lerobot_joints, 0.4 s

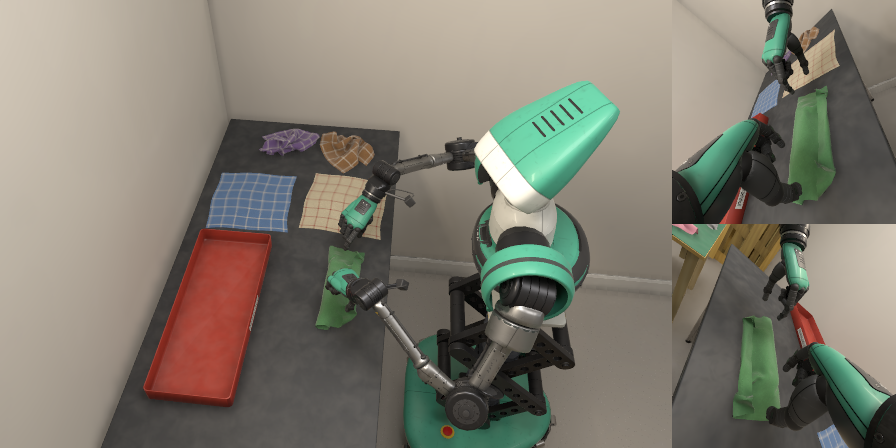R joints 28 49 -30 125 61 -62 -17, 445 -100 942, 23 7 -97, 45 88 17, 38, tips 15 10 124, 15 83 125, 6 43 74, -10 40 66, -21 39 60. L joints 22 35 -20 124 55 -74 -24, 451 101 943, 22 -6 -97, -45 88 -16, 39, tips 15 -10 124, 15 -83 125, 6 -44 74, -10 -40 66, -21 -39 59. Torso joints 276. Base. Camera 352 1015 2229, 9 -67 -74, -99 -12 0
{"right_j1.pos": 28.3, "right_j2.pos": 48.9, "right_j3.pos": -30.3, "right_j4.pos": 125.2, "right_j5.pos": 60.8, "right_j6.pos": -62.2, "right_j7.pos": -16.8, "right_grip.pos": 40, "right_thumb_x.pos": 15.0, "right_thumb_y.pos": 10.1, "right_thumb_z.pos": 124.2, "right_index_x.pos": 15.3, "right_index_y.pos": 83.3, "right_index_z.pos": 125.4, "right_middle_x.pos": 6.4, "right_middle_y.pos": 43.4, "right_middle_z.pos": 74.4, "right_ring_x.pos": -9.7, "right_ring_y.pos": 40.1, "right_ring_z.pos": 65.9, "right_little_x.pos": -21.0, "right_little_y.pos": 39.0, "right_little_z.pos": 59.7, "left_j1.pos": 21.9, "left_j2.pos": 35.2, "left_j3.pos": -19.5, "left_j4.pos": 123.7, "left_j5.pos": 55.3, "left_j6.pos": -74.2, "left_j7.pos": -24.5, "left_grip.pos": 40, "left_thumb_x.pos": 15.0, "left_thumb_y.pos": -10.1, "left_thumb_z.pos": 124.5, "left_index_x.pos": 15.1, "left_index_y.pos": -83.4, "left_index_z.pos": 125.2, "left_middle_x.pos": 6.1, "left_middle_y.pos": -43.9, "left_middle_z.pos": 74.0, "left_ring_x.pos": -9.7, "left_ring_y.pos": -40.4, "left_ring_z.pos": 66.1, "left_little_x.pos": -21.5, "left_little_y.pos": -38.7, "left_little_z.pos": 59.1, "t1.pos": 276.2, "forward.pos": 0.0, "left.pos": 0.0, "turn_left.pos": 0.0}

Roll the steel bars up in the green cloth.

{"right_j1.pos": 28.3, "right_j2.pos": 44.0, "right_j3.pos": -29.3, "right_j4.pos": 122.4, "right_j5.pos": 55.7, "right_j6.pos": -64.2, "right_j7.pos": -0.7, "right_grip.pos": 41, "right_thumb_x.pos": 15.0, "right_thumb_y.pos": 9.1, "right_thumb_z.pos": 124.2, "right_index_x.pos": 15.3, "right_index_y.pos": 84.3, "right_index_z.pos": 125.4, "right_middle_x.pos": 6.3, "right_middle_y.pos": 43.5, "right_middle_z.pos": 73.5, "right_ring_x.pos": -9.8, "right_ring_y.pos": 40.3, "right_ring_z.pos": 65.5, "right_little_x.pos": -20.8, "right_little_y.pos": 38.9, "right_little_z.pos": 59.7, "left_j1.pos": 22.2, "left_j2.pos": 30.6, "left_j3.pos": -18.5, "left_j4.pos": 121.4, "left_j5.pos": 49.9, "left_j6.pos": -75.7, "left_j7.pos": -9.3, "left_grip.pos": 42, "left_thumb_x.pos": 15.0, "left_thumb_y.pos": -9.1, "left_thumb_z.pos": 124.5, "left_index_x.pos": 15.1, "left_index_y.pos": -84.8, "left_index_z.pos": 125.2, "left_middle_x.pos": 6.1, "left_middle_y.pos": -43.8, "left_middle_z.pos": 73.7, "left_ring_x.pos": -9.7, "left_ring_y.pos": -40.5, "left_ring_z.pos": 66.2, "left_little_x.pos": -21.0, "left_little_y.pos": -39.2, "left_little_z.pos": 58.7, "t1.pos": 276.2, "forward.pos": 0.0, "left.pos": 0.0, "turn_left.pos": 0.0}
